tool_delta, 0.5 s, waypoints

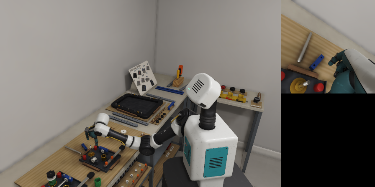R -301 881 1158, 0 100 0, -76 1 65, 52, tips 15 1 125, 15 92 125, 6 44 74, -10 40 66, -21 40 59. Base. Camera 1773, 1 42 91, 100 -2 0

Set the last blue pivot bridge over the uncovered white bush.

R523565540499500524501t500500500i500501500m500500500l500500500 B500500500
